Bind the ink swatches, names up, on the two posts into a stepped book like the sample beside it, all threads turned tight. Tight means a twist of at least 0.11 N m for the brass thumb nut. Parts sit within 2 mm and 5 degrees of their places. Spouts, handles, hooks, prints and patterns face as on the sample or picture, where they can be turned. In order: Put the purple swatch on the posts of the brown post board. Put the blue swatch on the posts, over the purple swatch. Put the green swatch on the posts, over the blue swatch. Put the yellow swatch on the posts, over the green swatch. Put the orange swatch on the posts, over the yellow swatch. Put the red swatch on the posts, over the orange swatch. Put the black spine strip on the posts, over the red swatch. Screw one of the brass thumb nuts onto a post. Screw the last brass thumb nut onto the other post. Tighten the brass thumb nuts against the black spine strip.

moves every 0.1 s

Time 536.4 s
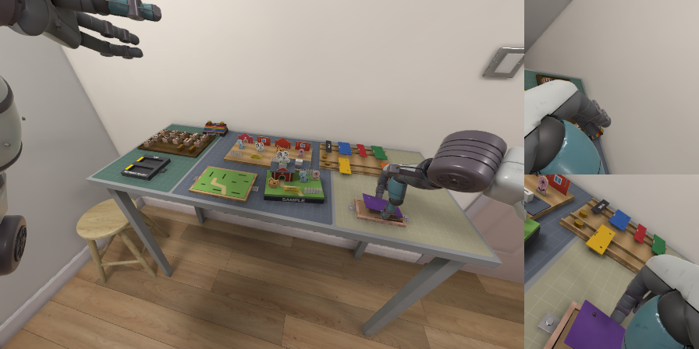C538 R592602345498600500524501597033t521521653i521594654m509554587e667547235 L447501357572520566569467435119t521514652i530370654m506370654e371581296

hold
R500500500500502500500
R499501500500504499500
R498501501498503493500e495498516
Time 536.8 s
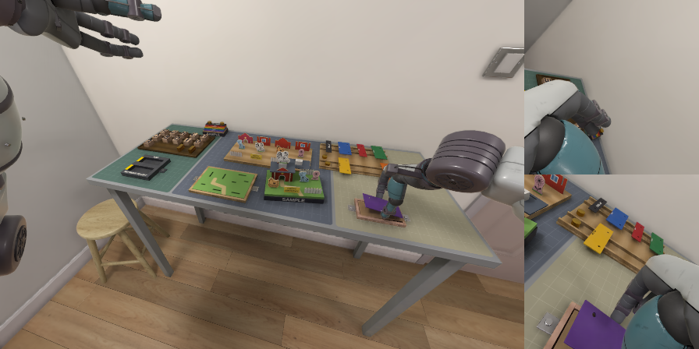C538 R592602345498600500527501596033t521521653i521594654m509554587e667547236 L447501357572520566569467435119t521514652i530370654m506370654e371581296

R497501501497501487500
R497500501498500490500
hold
Rt500504499
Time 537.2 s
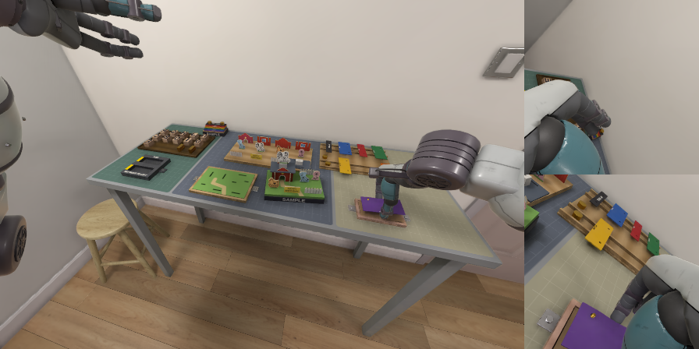C538 R591603345510599497528500596033t521521653i521594654m509554587e665547243 L447502357572520566569467436119t521513652i530370654m506370654e371581295

hold
hold
R501500500500501503500
R503500500502501508500
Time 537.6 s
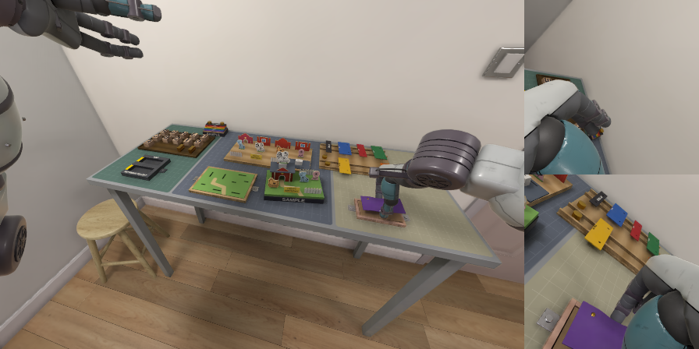C538 R591603345509600497528501596032t521522653i521594654m509554587e665547242 L447501357572520566569467435119t521513652i530370654m506370654e371581295

R504501499503501511500
R504502498503501512500
R502501499502500508500
R501501500501500503500
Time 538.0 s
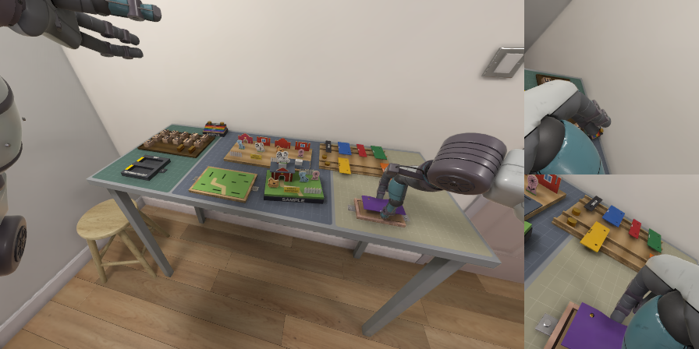C538 R592603345494600501529501596032t521522653i521594654m509554587e667548235 L447501357572520566569467435119t521514652i530370654m506370654e370581296

hold
hold
R500502500
R500504499
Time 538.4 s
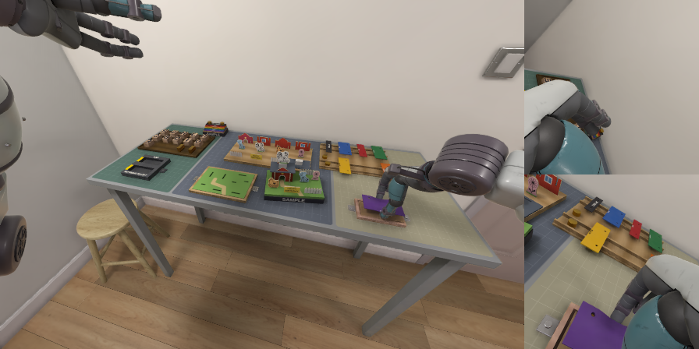C538 R592603345494600501529501596032t521522653i521594654m509554587e667548234 L447501357572520566569467435119t521514652i530370654m506370654e371581295

R500504500
R500504500
hold
hold
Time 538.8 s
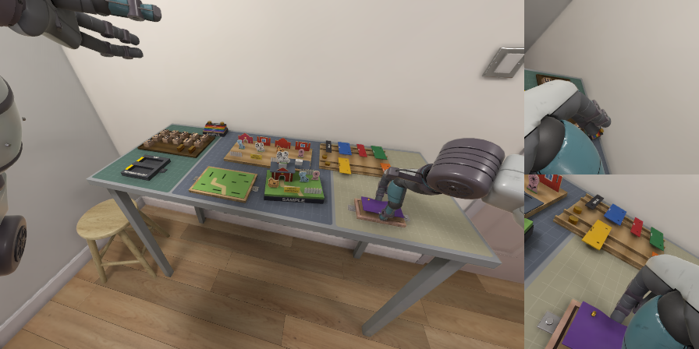C538 R592605345494600501529501596032t521522653i521594654m509554587e667548234 L447501357572520566569467435119t521514652i530370654m506370654e371581295

hold
R499500500
R498500500
R498500500
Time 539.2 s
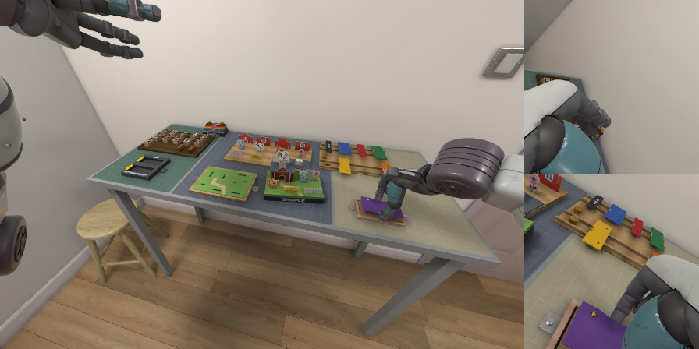C538 R592605345494600501529501596032t521522653i521594654m509554587e667548234 L447501357572520566569467435119t521514652i530370654m506370654e371581296

R498501500500499500500
R499501500
R501501500
hold
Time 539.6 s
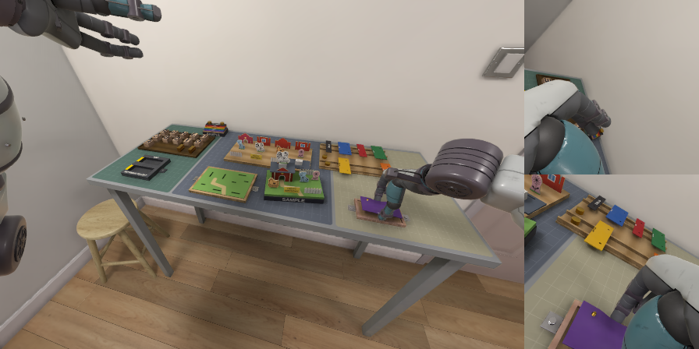C538 R591605345494600501528501596032t521522653i521594654m509554587e667548234 L447501357572520566569467435119t521514652i530370654m506370654e371581296

hold
hold
Rt499501500i500499500
Rt500501500i500501500
